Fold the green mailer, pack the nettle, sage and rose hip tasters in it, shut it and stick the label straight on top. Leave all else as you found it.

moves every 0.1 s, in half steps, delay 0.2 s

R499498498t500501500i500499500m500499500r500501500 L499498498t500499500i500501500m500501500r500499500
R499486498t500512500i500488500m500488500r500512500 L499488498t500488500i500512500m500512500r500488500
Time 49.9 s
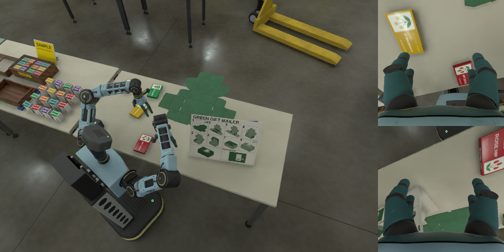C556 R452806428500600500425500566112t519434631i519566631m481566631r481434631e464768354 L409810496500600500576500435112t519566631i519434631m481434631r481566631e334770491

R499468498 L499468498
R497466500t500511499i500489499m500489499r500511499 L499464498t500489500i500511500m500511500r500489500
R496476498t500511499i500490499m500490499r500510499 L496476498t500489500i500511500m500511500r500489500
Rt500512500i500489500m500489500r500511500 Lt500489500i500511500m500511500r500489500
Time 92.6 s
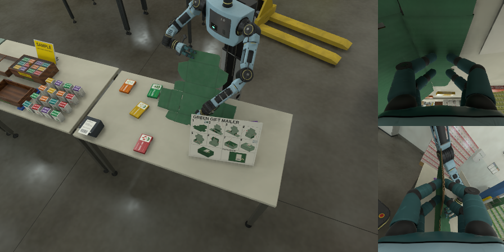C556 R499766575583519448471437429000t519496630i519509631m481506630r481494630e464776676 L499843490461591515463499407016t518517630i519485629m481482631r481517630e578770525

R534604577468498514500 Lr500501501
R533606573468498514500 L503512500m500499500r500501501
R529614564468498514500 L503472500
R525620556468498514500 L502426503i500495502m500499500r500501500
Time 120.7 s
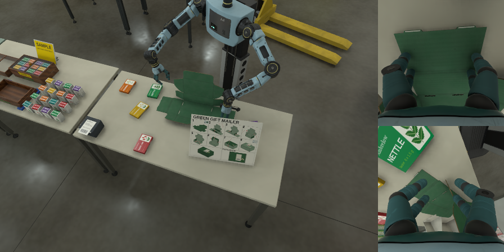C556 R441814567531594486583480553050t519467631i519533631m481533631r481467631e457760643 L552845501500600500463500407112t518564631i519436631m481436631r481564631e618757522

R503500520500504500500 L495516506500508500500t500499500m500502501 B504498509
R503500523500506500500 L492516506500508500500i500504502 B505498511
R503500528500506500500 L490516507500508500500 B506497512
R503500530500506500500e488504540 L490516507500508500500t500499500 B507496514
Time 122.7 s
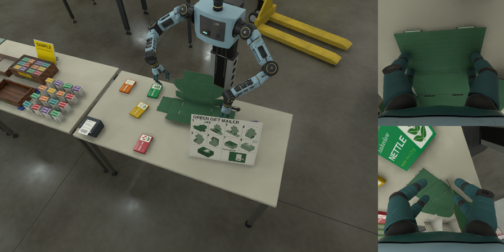C556 R440814565531594486583481553050t519467631i519533631m481533631r481467631e427761649 L552845501500600500463500407112t519564631i519436631m481436631r481564631e618764531

R505498556500512500500 L483516513500514500500 B512494524
R505500556502512499500 L483516513500514500500 B511494524
R506498554502512499500 L483516513500512500500i500505501 B511495523
R507498555502510499500 L483516513500512500500r500497501 B511495523
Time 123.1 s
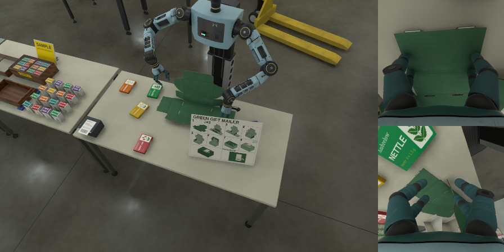C556 R440814565531594486582481553050t519467631i519533631m481533631r481467631e417754648 L552845501500600500463500407112t518564631i519436631m481436631r481564631e617766534

R507498552500510500500 L484516512500512500500 B511495522
R506500551500510500500 L484516512500512500500 B510495522
R505500549502510499500 L486516511500512500500m500501501 B510495521
R505498546502508499500 L486516511500510500500t501498501 B509495520
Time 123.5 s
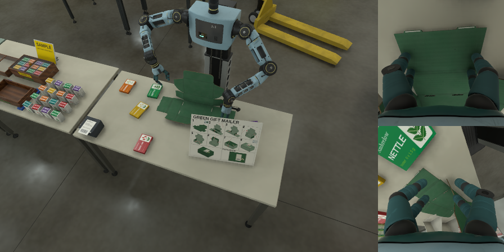C556 R440814565531594486582481553050t519467631i519533631m481533631r481467631e412748647 L552845501500600500463500407112t518564631i519436631m481436631r481564631e617768535

R506498544502508499500 L487516510499510498500i500505502 B509495518
R506498544500508500500 L487516510499510498500 B508496517
R506500541500508500500 L487516510500510500500m500502500 B508496517
R505498536500508500500 L490516510500508500500 B507496516
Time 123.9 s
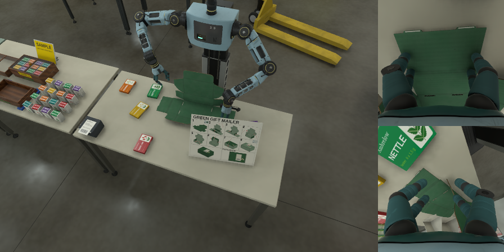C556 R440814565531594486582481554050t519467631i519533631m481533631r481467631e406737642 L552845501500600500463500407112t519564631i519436631m481436631r481564631e616769537

R506500534502506499500 L492516509500508500500r500498501 B507497514
R503500530502506499500 L493516508 B506497512
R505500526500506500500 L495516506500506500500 B505497511
R505498524 L495516506500506500500 B505498510
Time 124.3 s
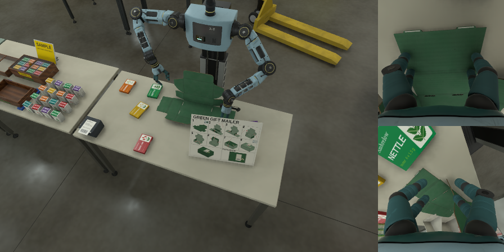C556 R440814565531594486582481554050t519467631i519533631m481533631r481467631e403727637 L552845501500600500463500407112t519564631i519436631m481436631r481564631e616770538

R505498519500504500500 L495516506500506500500m500502501 B504498508
R504498515 L498516504i500506502 B503498507
R501500512 L500516503 B502499505
R502500509501502502500 L501516504500502500500t500499500 B502499503
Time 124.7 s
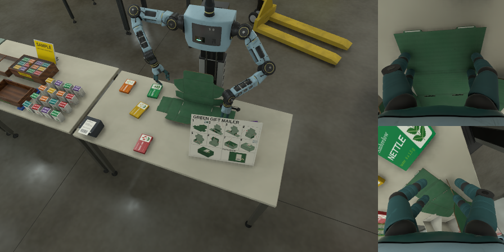C556 R440814566531594486582481554050t519467631i519533631m481533631r481467631e401721633 L552845501500600500463500407112t519564631i519436631m481436631r481564631e616770539

B501500502
hold
hold
Lm500502501
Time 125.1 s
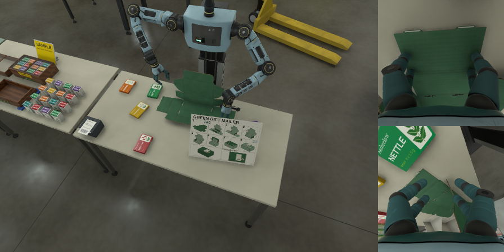C556 R440814566531594486582481553050t519467631i519533631m481533631r481467631e401718631 L552845501500600500463500407112t519564631i519436631m481436631r481564631e616770539

Lt499499501
hold
Li500506503
L506516501500502500500
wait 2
Li500506502m500501501
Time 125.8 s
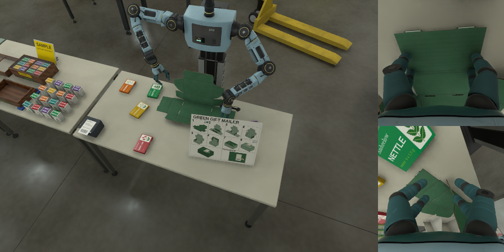C556 R440814566531594486582481553050t519467631i519533631m481533631r481467631e401718631 L552845501500600500463500407112t518564631i519436632m481436631r481564631e615770539

hold
Lt500498501
R502500493500498500500t500498500i500501500m500502500r500498500 L502502499500500500500
R495508464494480502500 L502504499t501498500i500506501
R486516430487458503500t500497500i500503500m500503500r500497500 L502508499i500505501
R479524403482444503500 L503512500m500501500
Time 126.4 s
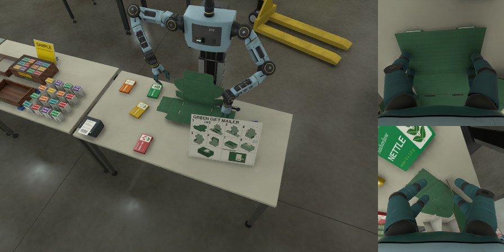C556 R440815565531594486582481554051t519466631i519533631m481533631r481466631e401719631 L552845501500600500463500407111t518564631i519437632m481436632r481564631e615770539

R477526394480438503500t500497500i500503500m500503500r500497500 L503514500i500504501
R479528390478436504500t500498500 L503516500
R485528388479438506500t500498500i500503500m500503500r500497500 L503518500
R509530387483448508500
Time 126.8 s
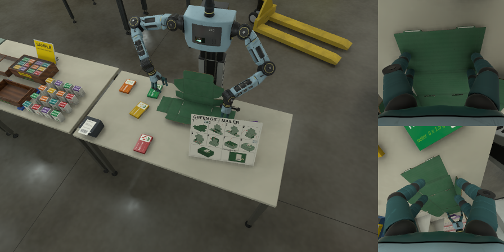C556 R436818549535593488559489580057t519463631i519536631m481536631r481464631e400738626 L552845500500600500463500407111t519563631i519436631m481435631r481564631e615770539

R538530385489460511500t500498500i500503500m500502500r500498500 Lt500499501
R568528392494476512500
R589526399498490514500m500502500r500498500 Lt500500501
R598524405501498514500t500499500 Lm500503501
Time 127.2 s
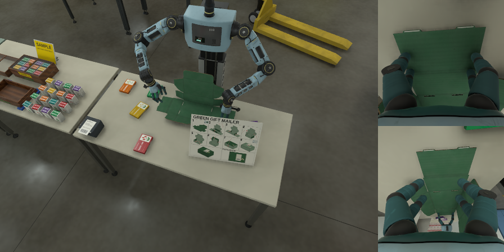C556 R438824530535593490532498595061t519461631i519539631m481538631r481462631e405759612 L552845500500600500463500407111t519563631i519436631m481435631r481564631e615770539

R602524407502500516500t500499500i500501500 Lr500499500
R603522408502500516500 Lt499500500
R605520410504502515500 Li500504502
R605514410507502512500 Lm500503501
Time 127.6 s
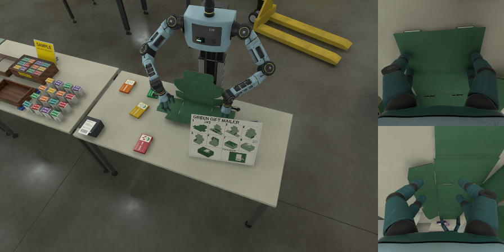C556 R454828513528596493529499596063t519460631i519540631m481540631r481460631e416769592 L552845500500600499463500407111t519564632i519436631m481435631r481564631e615771539

R605510410509500511500 Lt500500499
R598520415510500510500
R588538425509500508500
R563558451 L504518502m500504502
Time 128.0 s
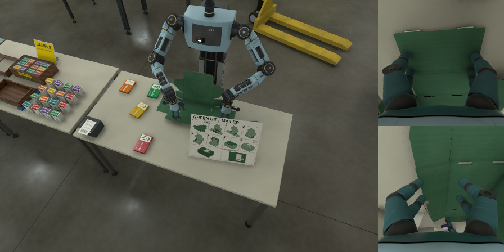C556 R472831497522598498529495595064t519460631i519540631m481540631r481460631e433771572 L552845500501600500463500407112t518564631i519436631m481435631r481563631e615771539

R534568479501502504500 Lr500500501
R514554505
R507530520
R507506522497500500500 L503518500m500504501
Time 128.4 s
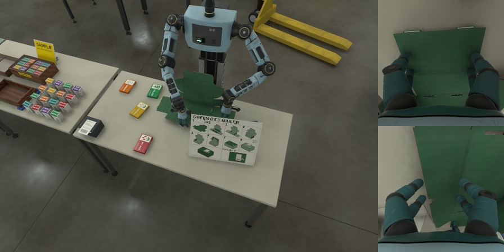C556 R482841490519598502530492595064t519460631i519540631m481540631r481460631e452768560 L552845500500600500463500407112t518564631i519436631m481435631r481564631e615771539

R506490521498500497500 Lt500500501
R504480515496500495500 Lm500504501
R504476515
R506466521495500494500
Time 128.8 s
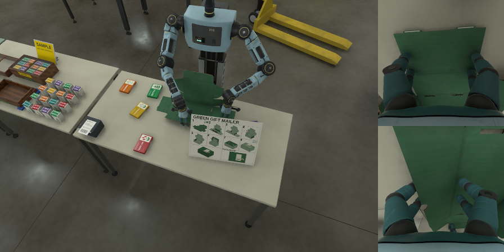C556 R483842493520598500530494595064t519459631i519540631m481540631r481459631e449771563 L552845500500600500463500407112t518564631i519436631m481436631r481564631e615770539

R509458528493500490500
R510454540490500490500 Lm500505501
R514458547490500490500r500502500e444512548
R515470556490500487500
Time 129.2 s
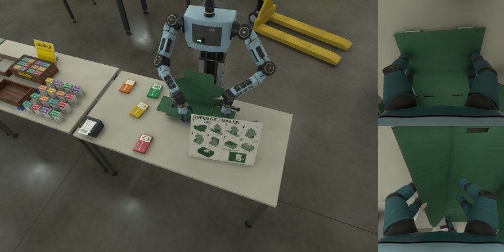C556 R484836497524597496530496595065t519459631i519540631m481540631r481458631e443773568 L552845500500600500463500407112t518564631i519436631m481436631r481564631e615770539

R517480558493500485500r500501500 Li500505501
R515492556497500482500t500508500i500488499m500488499r500513500
R514502547499500483500t500517498i500474495m500474495r500528496 Lm500504502
R511508537502500483500t500526495i500463489m500463489r500541490 Lt501500500
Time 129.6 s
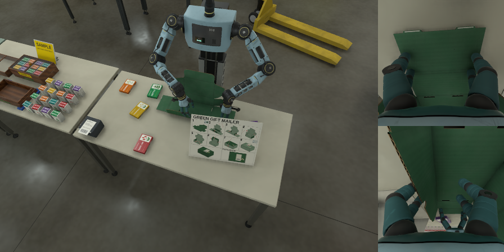C556 R487830506531595490530500595065t519459631i519540631m481540631r481457631e433775577 L552845500500600500463500407112t518564631i519436631m481436630r481564631e615770539

R507510525503500485500t500523494i500471490m500471490r500533490 Lr500499500
R506510518506500488500t500521494i500480492m500480492r500523492
R505512514507500490500t500509499i500496500m500496500r500505500 Lm500505502
R506514511510500493500t500500501i500504502m500503502r500496502
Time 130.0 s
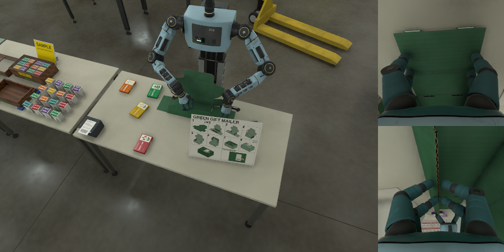C556 R489831513540591491530497595007t519482627i519505623m481505623r481491625e430778584 L552845500500600500462500407112t518564631i519436631m481435631r481564631e615770539

R506516511510500493500t500497501i500503501m500504501r500495502
R504518509509500496500t500494501i500504500m500505501r500494501 Li500504502
R503518508509500496500t500498500i500500499m500502500r500497500 Lt501499500
R504516505508500497500t500498500i500502499m500503500r500497500
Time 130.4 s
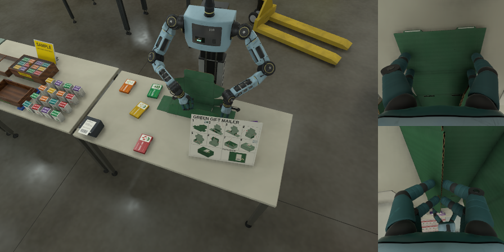C556 R489833515544590495530491595012t518481628i519509625m481507624r481489627e430778585 L552845500500600500462500408112t518565631i519436631m481436631r481564631e615770539

R504514505508500497500t500498500i500502500m500502500r500497500 Li500504502
R505516506 Lm500506502
R505516506507500500500
R505516506t501500501
